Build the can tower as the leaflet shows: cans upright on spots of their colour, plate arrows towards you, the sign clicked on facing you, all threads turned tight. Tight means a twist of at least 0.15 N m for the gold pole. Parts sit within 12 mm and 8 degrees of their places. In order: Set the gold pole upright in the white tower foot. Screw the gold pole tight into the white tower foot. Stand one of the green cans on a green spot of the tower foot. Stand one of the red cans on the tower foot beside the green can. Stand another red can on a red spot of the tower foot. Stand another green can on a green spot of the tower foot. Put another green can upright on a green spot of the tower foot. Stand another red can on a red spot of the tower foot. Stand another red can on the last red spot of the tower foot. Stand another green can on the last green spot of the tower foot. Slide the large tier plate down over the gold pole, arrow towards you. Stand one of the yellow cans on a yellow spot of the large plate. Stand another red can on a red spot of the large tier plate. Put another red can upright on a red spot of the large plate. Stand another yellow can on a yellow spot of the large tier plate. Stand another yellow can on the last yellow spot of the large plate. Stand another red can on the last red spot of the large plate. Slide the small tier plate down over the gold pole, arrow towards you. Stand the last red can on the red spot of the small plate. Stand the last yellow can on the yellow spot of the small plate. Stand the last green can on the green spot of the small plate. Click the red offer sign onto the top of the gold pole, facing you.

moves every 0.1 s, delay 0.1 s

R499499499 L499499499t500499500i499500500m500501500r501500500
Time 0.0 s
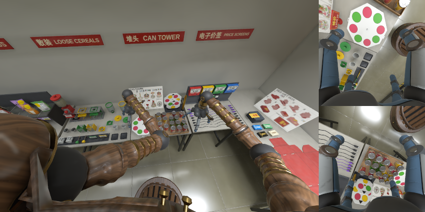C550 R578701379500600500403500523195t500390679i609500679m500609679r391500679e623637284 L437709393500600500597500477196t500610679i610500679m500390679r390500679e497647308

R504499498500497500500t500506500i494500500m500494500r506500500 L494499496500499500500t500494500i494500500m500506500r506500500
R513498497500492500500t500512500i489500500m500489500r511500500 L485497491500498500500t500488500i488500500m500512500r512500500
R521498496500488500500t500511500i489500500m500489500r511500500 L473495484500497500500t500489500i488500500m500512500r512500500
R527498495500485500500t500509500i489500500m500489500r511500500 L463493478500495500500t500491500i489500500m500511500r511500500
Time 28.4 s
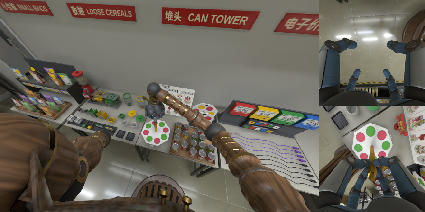C550 R489672364500600499600500503018t500482676i519499676m500519676r481500676e574635313 L310728285500600500589500545120t500570679i569500679m500431679r431500679e410656314

hold
Rt500511493i481501489m499482489r518498489
Rt500500499i499500500m500499500r501500500
R500498499500496500500t500499500i501500500m500501500r499500500e505489507
R500498499500488500500t500499500i501500500m500501500r499500500e510481512
R501499499500471500500t500499500i502500499m500501499r499500499
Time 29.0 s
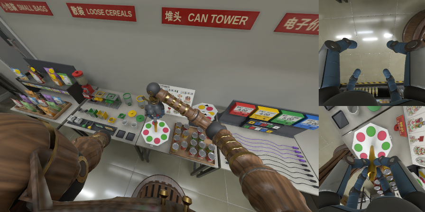C550 R489672365500600500599500512023t500479676i521499677m500522677r479499677e576631316 L310728285500600500589500545120t500570679i569500679m500431679r431500679e410656314

R501499499500456500500t500498500i502500499m501502499r499500499e511480511
R501499498500450501500t500493501i507500501m501507501r494501500
R501499499499449501500t500492502i507500502m501509502r491501502e510480511
R501499499499449500500i507500502m500506502r492501502
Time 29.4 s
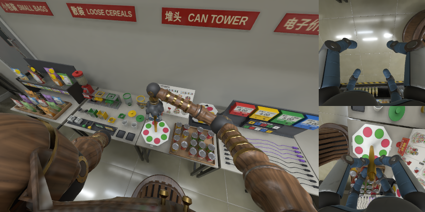C550 R489672364500600500567500574034t500473677i526499677m500527677r473500677e581623320 L310728285500600500589500545120t500570679i569500679m500431679r431500679e410656314

R501499499500449500500t500497501r496500501e506480510
R501499498500450501500t500498501i503501501r499500501
R501498498500451501500m500501501e505482508
R501498499499452500500
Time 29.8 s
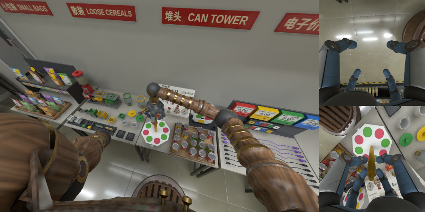C550 R489672364500600500497500600041t500470679i530500679m500530678r469500679e585615324 L310728285500600500589500545120t500570679i569500679m500431679r431500679e410656314

R501499499499452500500e502481508
R500500499500452500500
R501499499500452500500
R501499498500451501500e502484506
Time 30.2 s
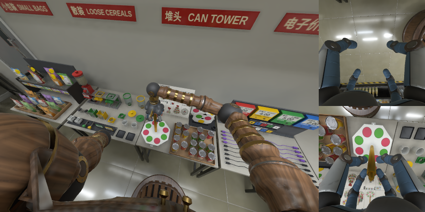C550 R489672364500600500437500578042t500470679i531500679m500531679r469500679e586609326 L310728285500600500589500545120t500570679i569500679m500431679r431500679e410656314

R501498499500451501500
R501499499500452500500
R501499498500452500500e499486505
R501499499500451500500
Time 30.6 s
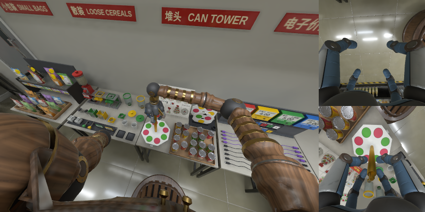C550 R489672364500600500401500515042t500470679i531500679m500531679r470500679e587603328 L310728285500600500589500545120t500570679i569500679m500431679r431500679e410656314

R501499499500451500500
R500499498500452500500e497487505
R500499498500452500500
R501499498500451500500
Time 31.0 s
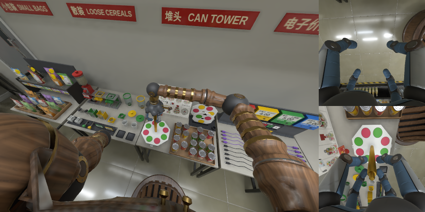C550 R489672364500600500423500437042t500470679i531500679m500531679r470500679e588595331 L310728284500600500589500545120t500570679i569500679m500431679r431500679e410656314

R501499499500451501500e500488503
R501499499499452500500
R501498499500453500500
R501499498500453501500e498490503
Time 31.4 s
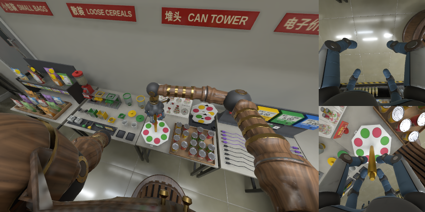C550 R489672364500600500477500403042t500470679i531500679m500531679r470500679e588592331 L310728285500600500589500545120t500570679i569500679m500431679r431500679e410656314

R501499499500454500500
R501499499500454500500
R501499498500454500500e498492502
R501499499500454501500
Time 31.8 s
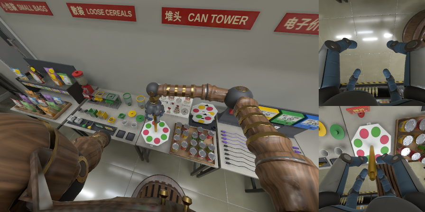C550 R489672364500600500546499411042t500470679i531500679m500531679r470500679e587588332 L310728285500600500589500545120t500570679i569500679m500431679r431500679e410656314

R501499499500466501500
R501499499500485500500
hold
hold
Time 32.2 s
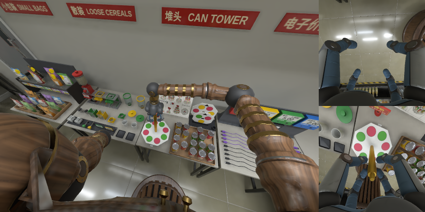C550 R489672364500600500577500436042t500470679i531500679m500531679r470500679e587585333 L310728285500600500589500545120t500570679i569500679m500431679r431500679e410656314

Rt500501500i499500500m500499500r501500500
Rt500506500i494500500m500493500r507500500
Rt500512500i488500500m500488500r512500500
Rt500504498i494500497m500493497r506500497
Rt500513493i480500490m500480490r520500490
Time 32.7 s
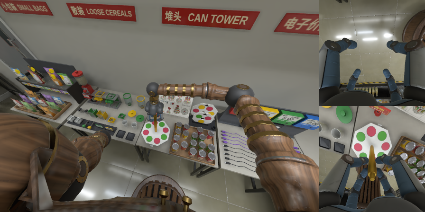C550 R489672364500600500577500436026t500478679i524500679m500524680r477500679e587585333 L310728285500600500589500545120t500570679i569500679m500431679r431500679e410656314

Rt500503500i497500500m500499500r504500500
R501499499500501500500t500506498i491500496m500490496r510500496
R501499498500505500500t500515492i476500486m500475485r524500485
R501500498500511500500t500525483i463500472m499461471r538500471
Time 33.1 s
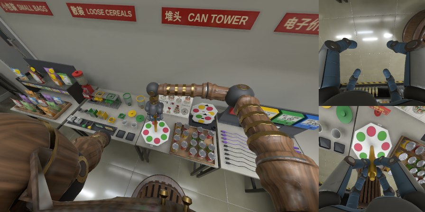C550 R489671364500600500576500435021t500480678i520500678m500521678r480500678e587585333 L310728285500600500589500545120t500570679i569500679m500431679r431500679e410656314

R501500499500526500500t500524483e498503500
R501499499501540500500r536500473
R501499499501545500500
R501499498500546500500e498508499
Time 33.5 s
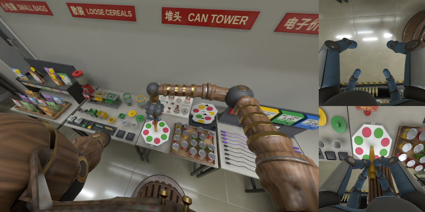C550 R489672364500600500539500408018t500482677i519500677m501519677r482500677e588588332 L310728285500600500589500545120t500570679i569500679m500431679r431500679e410656314

R500499498500547500500
R500499499500548500500
R501499499500548500500e499509498
R500499498501549500500
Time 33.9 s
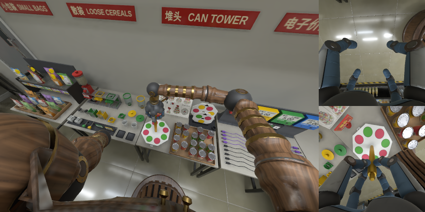C550 R489672364500600499469499405018t500482676i519500677m501519677r482500677e588592331 L310728284500600500589500545120t500570679i569500679m500431679r431500679e410656314

R500499498501549499500
R500499499500548500500e496511498
R500499499500548500500
R500499498500549500500e497511498
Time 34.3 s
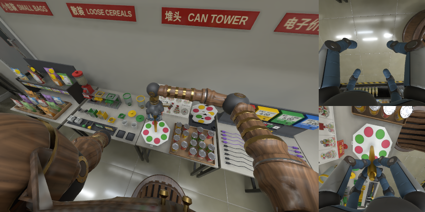C550 R489672364500600500418500443018t500482677i519500677m501519677r482500677e588596330 L310728284500600500589500545120t500570679i569500679m500431679r431500679e410656314

R500499498500549500500
R500499499500549500500i464501473m499464473r536501473
R500499499500548500500e495513497
R500499499500548500500
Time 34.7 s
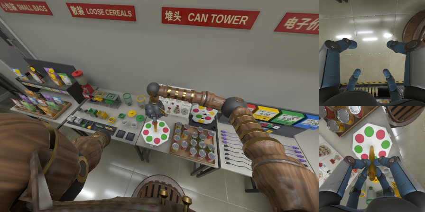C550 R489672364500600500401500514018t500482677i519500677m501519677r482499677e588602328 L310727284500600500589500545120t500570679i569500679m500431679r431500679e410656314

R500499499500549500500
R500499499500549500500e494514496
R500499499500548499500
R500499499500548500500
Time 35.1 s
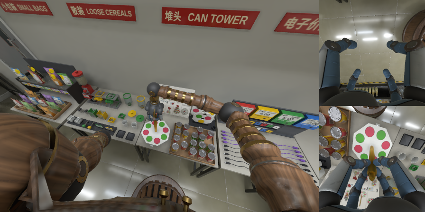C550 R489672364500600500444500583018t500482677i519500677m500519677r482500677e586610326 L310727285500600500589500545120t500570679i569500679m500431679r431500679e410656314

R500499499501549500500e494516494
R500499499501549500500
R500499499500549500500e492515494
R500499499500549500500
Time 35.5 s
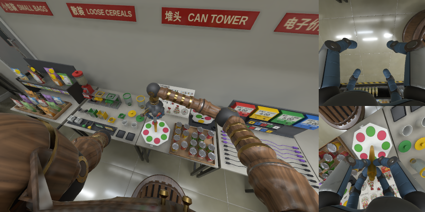C550 R489672364500600500506500600018t500482677i519500676m500519677r481499677e584616324 L310728285500600500589500545120t500570679i569500679m500431679r431500679e410656314

R500499499500550500500e491517493
R500499499501551500500
R501499499501551500500e490517492
R501499499500551500500
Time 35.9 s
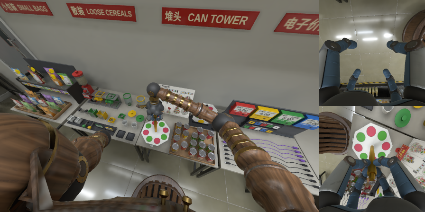C550 R489672364500600500573500568018t500482676i519500676m500519677r481500677e581624320 L310728285500600500589500545120t500570679i569500679m500431679r431500679e410656314

R500499499500551500500e488517492
R501499499501536500500
R501499499501515500500
hold
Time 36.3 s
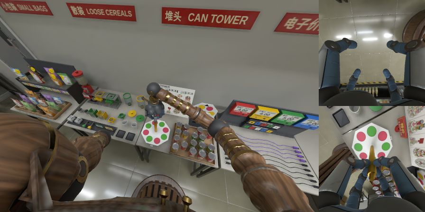C550 R489672364500600500600500504018t500482676i519500676m500519677r481500677e577631316 L310727285500600500589500545120t500570679i569500679m500431679r431500679e410656314

hold
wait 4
R501498500t500516490i475501484m500475484r525501483
Rt500504498i494500497m500494497r507500497
R501499499500495500500t500499500i501500500m500501500r499500500
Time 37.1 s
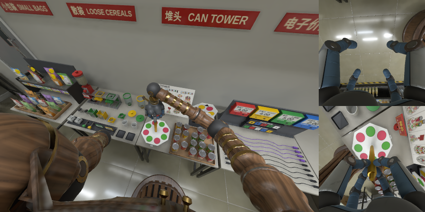C550 R489672365500600500600500504018t500481677i519500677m500519677r481500677e577631316 L310727285500600500589500545120t500570679i569500679m500431679r431500679e410656314

R501499499500488500500t500499500i501500500m500501500r499500500e506485508
R501499499500475500500t500498499i501500499m500501499r499500499e512475513
R502499499500463500500t500498499i502500499m501501499r499500499
R502499499500456501500t500494500i506499500m501506500r494501500e508481510
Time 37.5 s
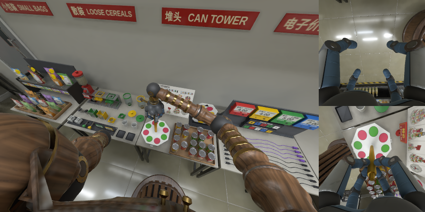C550 R489672365501600500595499531023t500478677i521501677m499522677r478499678e580626319 L310728285500600500589500545120t500570679i569500679m500431679r431500679e410656314

R501499499500453501500t500492502i507499502r492502501
R501499499500452500500t500494502m500506502e506481509
R501499498499451500500i504500501r497500501
R501499498499451500500i502500501m500502501e504482508
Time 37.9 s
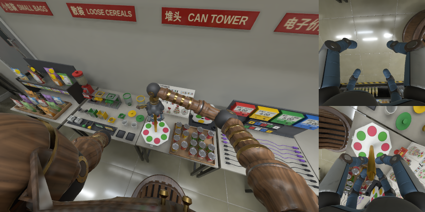C550 R489672365500600500543500590037t500471678i528500678m500528678r471500678e584616324 L310728285500600500589500545120t500570679i569500679m500431679r431500679e410656314

R500499499500451501500
R501499499500451501500e503483507
R501499498500451500500m500501500
R501499499500451500500
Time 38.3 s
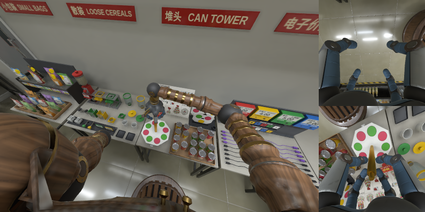C550 R489672365500600500479500598039t500471679i529500679m500529679r471500679e586610326 L310728285500600500589500545120t500570679i569500679m500431679r431500679e410656314

R501499499499451500500e499483507
R500499498499451500500
R500498499500452500500e500483506
R501499499500452500500
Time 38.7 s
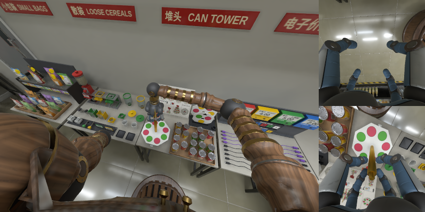C550 R489672364500600500413500549039t500471679i529500679m500530679r471500679e587601329 L310728285500600500589500545120t500570679i569500679m500431679r431500679e410656314

R501499499500451501500
R501499498500451501500e499488504
R501499499500452500500
R501499499500453500500
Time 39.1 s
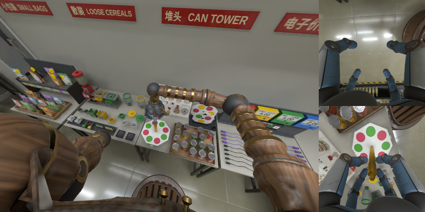C550 R489672364500600500401500486039t500471679i529500679m500530679r471500679e588597330 L310728285500600500589500545120t500570679i569500679m500431679r431500679e410656314

R500499499500453500500e497488504
R501499498500453500500
R501499498500453500500
R501499498500454500500e498489503
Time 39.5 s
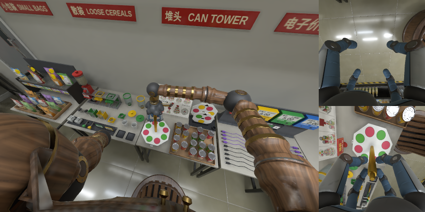C550 R489672365500600500442500419039t500471679i529500679m500530679r471500679e588591331 L310728285500600500589500545120t500570679i569500679m500431679r431500679e410656314

R501499499500454500500
R501498499500453501500
R501499498500453501500e498492502
R501499499500454500500
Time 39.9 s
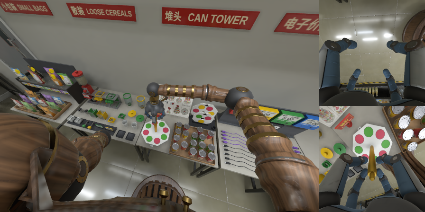C550 R489672364500600500500500400039t500471679i529500679m500530679r471500679e588588332 L310728285500600500589500545120t500570679i569500679m500431679r431500679e410656314

R501499499500454500500
R501500498500453500500e497494502
R501499499500454500500
R501499499500468500500
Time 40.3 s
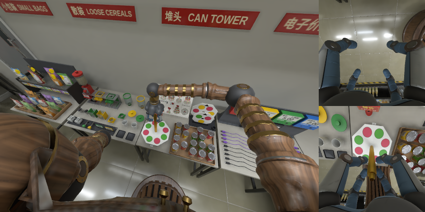C550 R489672364500600500566500424039t500471679i529500679m500530679r471500679e588585333 L310728284500600500589500545120t500570679i569500679m500431679r431500679e410656314

R501499499500487501500
hold
R501499499500500500500
hold
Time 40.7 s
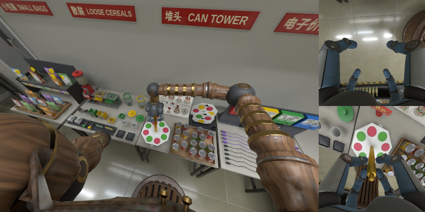C550 R489672365500600500579500439039t500471679i529500679m500530679r471500679e588584333 L310728285500600500589500545120t500570679i569500679m500431679r431500679e410656314

Ri499500500m500499500
Rt500506500i493500500m500494500r506500500
Rt500511500i489500500m500489500r511500500
Rt500505498i492500497m500492497r508500497
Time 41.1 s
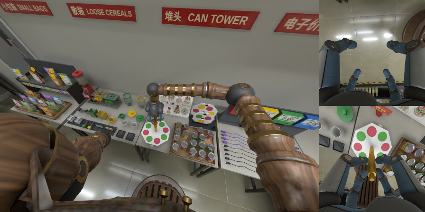C550 R489672365500600500579500439029t500476679i524500679m500525679r475500679e587584333 L310728285500600500589500545120t500570679i569500679m500431679r431500679e410656314

Rt500501500i499500500m500499500r501500500
Rt500501500i499500500m500499500r501500500
R501498499500501500500t500512495i483500492m500483492r518500492
R501499498500504500500t500523487i467500479m500468479r533500479e498497501
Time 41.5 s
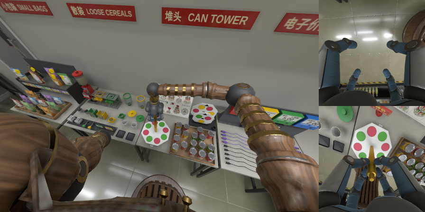C550 R489672365500600500579500439024t500479678i521500679m500522678r478500679e587584333 L310728285500600500589500545120t500570679i569500679m500431679r431500679e410656314

R501499498500508500500t500526482i462500472m500462472r539500471
R500498499500521500500t500520487i470501479m499471480r531500479
R500498499500536500500t500517490i474501483m499474484r527500483
R501498498501545500500t500518489i472501481m498472482r529500481e499507499
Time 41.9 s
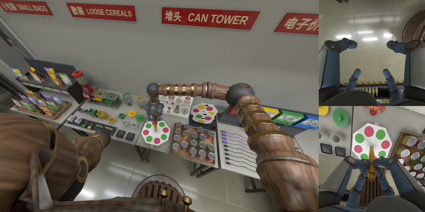C550 R489672364500600499562499422018t500481677i518500677m501519677r480500678e587584333 L310728284500600500589500545120t500570679i569500679m500431679r431500679e410656313

R501498498501547500500t500521487i468501478m498468478r533500477
R500498499500547500500t500525483i463501472m498463473r538500472e499507499
R500498499500547500500
R500498499501546500500
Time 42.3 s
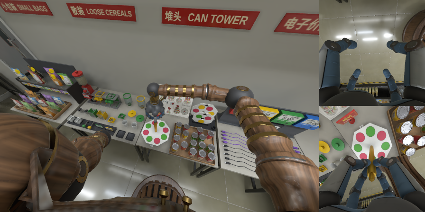C550 R489672364500600499496499400018t500482677i518500677m501519677r480500678e588587332 L310728284500600500589500545120t500570679i569500679m500431679r431500679e410656314

R500498499501546500500e498507499
R500498499500547500500
R500498499500547500500
R500498499500547500500e498510498
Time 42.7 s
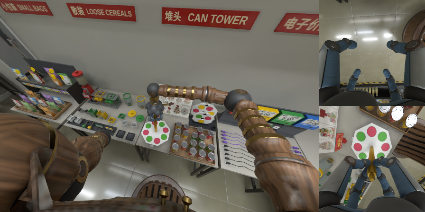C550 R489673364500600499426499433018t500482677i518500677m501519677r480500678e588593331 L310728285500600500589500545120t500570679i569500679m500431679r431500679e410656314

R500498500500547500500
R501498500501547499500
R501498500501547499500e497510498
R500498500500548500500
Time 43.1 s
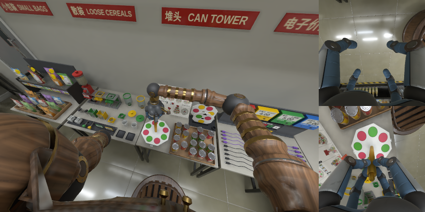C550 R489673364500600500401500490018t500482677i518500677m501519677r481500678e588597330 L310728285500600500589500545120t500570679i569500679m500431679r431500679e410656314

R501498500500549500500e498511497
R501498500501549500500
R501498500501549499500
R501498500500549500500e495513497
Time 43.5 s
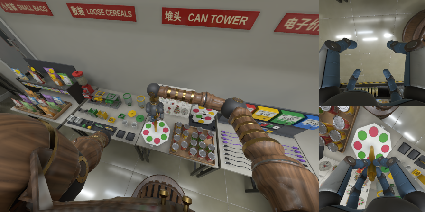C550 R489673364500600500420500560018t500481677i518499677m501519677r481500678e588602329 L310728285500600500589500545120t500570679i569500679m500431679r431500679e410656314

R501498500500549500500
R502498500500549500500m497464473
R502498500500549499500e494513496
R501498499501549499500
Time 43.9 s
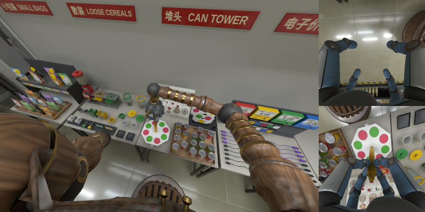C550 R489673364499600499482501598018t500481677i518499677m501519677r481500677e587609326 L310728285500600500589500545120t500570679i569500679m500431679r431500679e410656314

R501498499501549499500e494514495
R502498499500549500500
R502498499500549500500e493516494
R502498499501549500500
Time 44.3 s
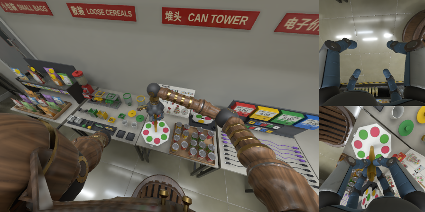C550 R489673364500600499561501579018t500481677i518499677m501519677r480500678e584618323 L310728284500600500589500545120t500570679i569500679m500431679r431500679e410656314

R501498499501549500500e491516493
R501498499500550500500
R501498499500549499500e489516493
R501498499500533499500m496464474r538499472
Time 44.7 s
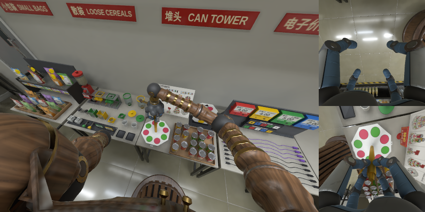C550 R489673365499600500597501525018t500481677i518499677m501519677r480500678e582624320 L310728285500600500589500545120t500570679i569500679m500431679r431500679e410656314

R501498499500513500500
Rt500524485i465502474m496465475r537499473
Rt500518489i472502481m496472482r530499480
Rt500514492i478501486m497478487r524500485
Rt500506497i490501495m499490495r511500495
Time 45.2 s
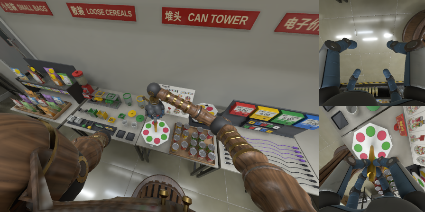C550 R489673365500600499600500504018t500481677i518500677m500519677r480499678e580627318 L310728285500600500589500545120t500570679i569500679m500431679r431500679e410656314

R501498498t500500499i499500500m501500500r501500500
R501498498500497500500t500499500i501500500m500501500r499500500
R501499498500491500500t500499499i501500499m500501499r499500499
R501499499500475500500t500499499i501500499m500502499r499500499e504488506
R501499499500458500500t500496499i504500499m500504499r496501499
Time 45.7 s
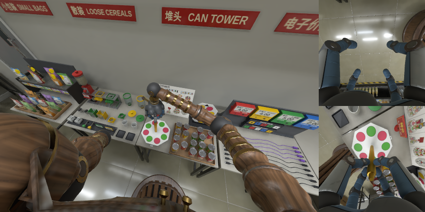C550 R489672365500600499599500511023t500478678i520500678m500521678r478499679e580626319 L310728285500600500589500545120t500570679i569500679m500431679r431500679e410656314

R501498499500451500500t500494501i508500500m500506501r494501500e507480510
R501499498500451501500t500494501i507500501
R501499498500451501500t500497501m500504501r497500501e506481509
R501499498500451500500t500499501i502500501m500502501
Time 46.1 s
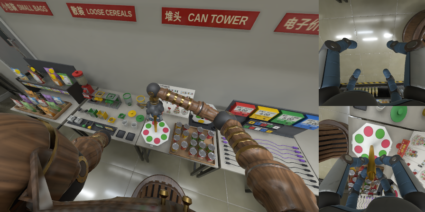C550 R489672365500600500570500571033t500473678i526500678m500526678r473500678e583619322 L310728285500600500589500545120t500570679i569500679m500431679r431500679e410656314

R501498499500451500500r499500501e503481508
R500499499499451501500
R500499499499452501500e502483507
R501499499500452500500
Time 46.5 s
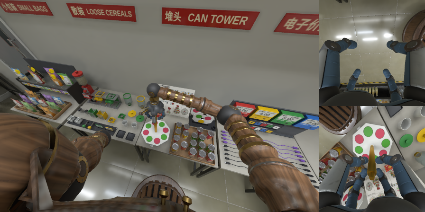C550 R489673364500600500494500600037t500472679i528500678m500528679r471500679e586609326 L310728285500600500589500545120t500570679i569500679m500431679r431500679e410656314

R501499499500451500500
R500499498500451500500e501484506
R501499499500451500500
R501499499499451500500
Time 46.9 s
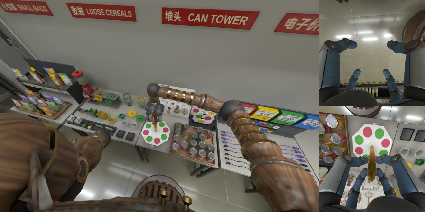C550 R489673364500600500434500575037t500472679i528500678m500528679r471500679e587604328 L310728285500600500589500545120t500570679i569500679m500431679r431500679e410656314

R501499499500452500500e499485505
R500499498500452501500
R501498499500451501500
R501499498500451500500e498488504
